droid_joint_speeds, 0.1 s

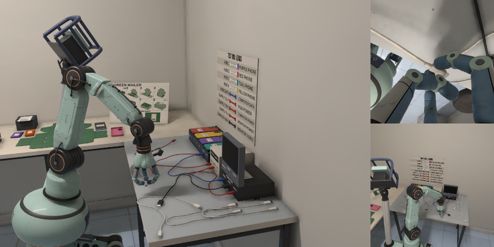R joints 36 -3 120 10 53 46, 302 -200 42, 0 1 -100, 3 -100 -1, 20, tips 0 28 103, 13 4 133, -12 2 133. Torso joints 74. Base. Camera 170 -1496 710, 22 93 -30, 97 -24 -2

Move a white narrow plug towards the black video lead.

[0.07, 0.08, -0.02, 0.02, -0.06, 0.04, 0.96, 0.000, 0.000, 0.000, 0.000, 0.000, 0.000, 0.000, 0.000, 0.000, 0.000, 0.000, 0.000, 0.00]
